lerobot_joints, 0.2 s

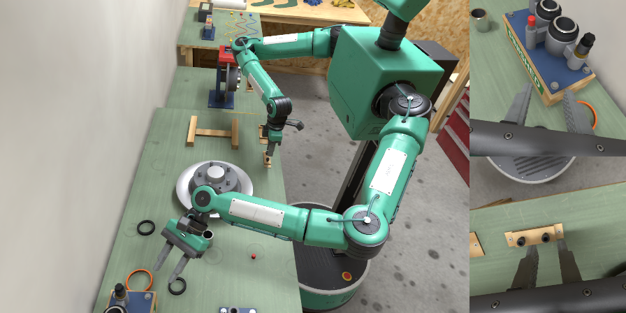R joints 74 23 -101 125 -112 85 -67, 362 -25 72, 1 0 -100, 14 99 0, 26. L joints 68 52 -77 81 -152 73 85, 763 509 153, 54 54 -65, 71 -70 0, 41. Torso joints 719. Base. Camera 716 949 942, -16 -73 -67, -99 14 8
{"right_j1.pos": 74.2, "right_j2.pos": 22.7, "right_j3.pos": -101.0, "right_j4.pos": 125.0, "right_j5.pos": -112.4, "right_j6.pos": 84.9, "right_j7.pos": -67.4, "right_grip.pos": 23, "left_j1.pos": 68.4, "left_j2.pos": 52.0, "left_j3.pos": -77.4, "left_j4.pos": 81.3, "left_j5.pos": -152.4, "left_j6.pos": 73.4, "left_j7.pos": 84.8, "left_grip.pos": 37, "t1.pos": 719.4, "forward.pos": 0.0, "left.pos": 0.0, "turn_left.pos": 0.0}

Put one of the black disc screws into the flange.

{"right_j1.pos": 73.0, "right_j2.pos": 23.0, "right_j3.pos": -102.3, "right_j4.pos": 124.0, "right_j5.pos": -114.3, "right_j6.pos": 83.8, "right_j7.pos": -68.0, "right_grip.pos": 23, "left_j1.pos": 68.4, "left_j2.pos": 52.0, "left_j3.pos": -77.4, "left_j4.pos": 81.3, "left_j5.pos": -152.4, "left_j6.pos": 73.4, "left_j7.pos": 84.8, "left_grip.pos": 37, "t1.pos": 719.3, "forward.pos": 0.0, "left.pos": 0.0, "turn_left.pos": 0.0}
